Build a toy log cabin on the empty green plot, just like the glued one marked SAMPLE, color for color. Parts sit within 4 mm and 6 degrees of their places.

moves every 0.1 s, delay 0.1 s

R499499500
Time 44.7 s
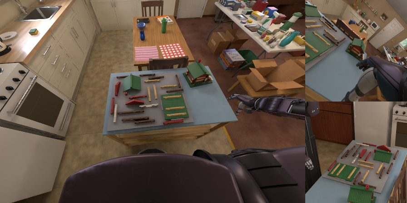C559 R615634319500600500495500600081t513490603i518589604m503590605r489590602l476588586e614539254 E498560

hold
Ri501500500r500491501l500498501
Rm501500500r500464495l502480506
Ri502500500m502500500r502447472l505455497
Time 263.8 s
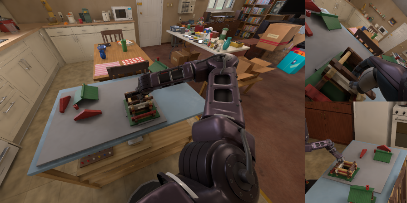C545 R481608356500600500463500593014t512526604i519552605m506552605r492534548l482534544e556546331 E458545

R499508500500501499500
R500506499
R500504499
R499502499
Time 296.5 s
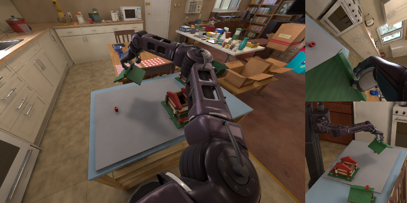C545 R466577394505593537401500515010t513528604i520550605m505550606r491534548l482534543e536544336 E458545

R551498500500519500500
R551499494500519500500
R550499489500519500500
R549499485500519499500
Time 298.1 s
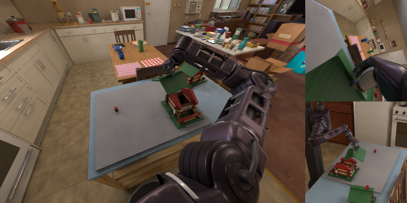C545 R525577377530593522443499582010t513528605i519550605m505550606r492536547l482535542e580555316 E458545

R508499493500504499500
R513501490500507499500e510494489
R526506482499512499500e518482476
R536513477499514500500e525466463
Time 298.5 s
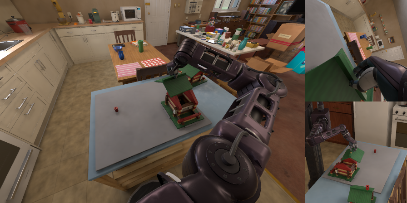C545 R530578373532593519450499586010t513528605i519550605m505550606r492536547l482535542e583554312 E458545

R534519478500511500500e521461462
R524523483500506500500e512472472
R513523490500503500500
R504517496
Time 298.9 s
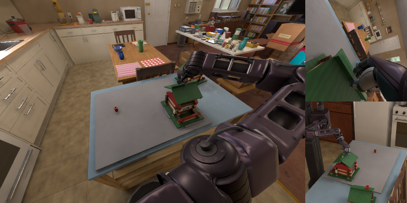C545 R542586366534593515462499593010t512528605i519550605m505550606r492536547l482535542e591541299 E458545

R500508499
hold
hold
hold
hold
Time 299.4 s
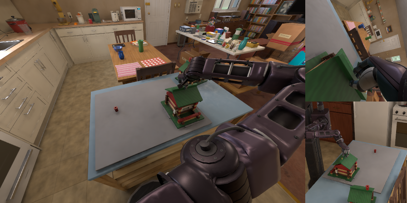C545 R543589365535593514463500593010t512528605i519550605m505550606r492536547l482535542e591540298 E458545

hold
R498500501
hold
hold
hold
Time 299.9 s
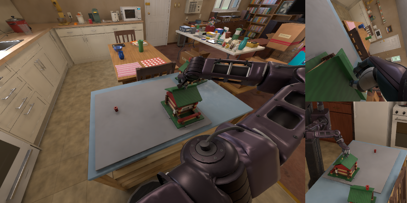C545 R543590365535593514462500593010t512528605i519550605m505550606r492536547l482535542e591540298 E458545

R498502499501500499500
R497505500501500498500
R497506500
R498504500
